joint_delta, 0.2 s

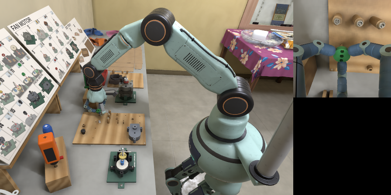R joints 19 43 85 4 44 -86, 523 -190 28, 0 0 -100, 43 90 0, 25, tips 0 -21 132, 17 10 132, -17 10 132. Torso joints 276. Base. Camera 357 527 671, -9 -80 -60, -100 5 8

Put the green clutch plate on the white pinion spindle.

R502455496497551502485t500503499i496498498m503498498 B500500500
